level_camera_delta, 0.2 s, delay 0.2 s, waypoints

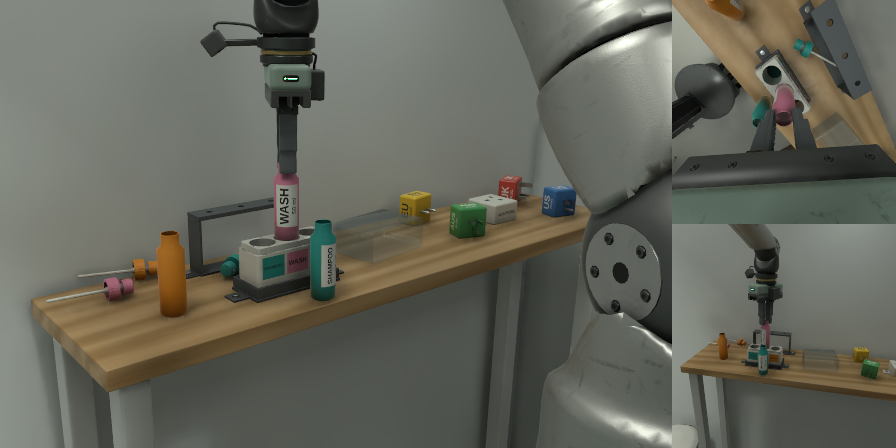R -60 178 892, 0 100 -1, -16 1 99, 20. Camera 343, 0 28 96, 100 -1 0

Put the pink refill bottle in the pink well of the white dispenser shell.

R500507500500501500496
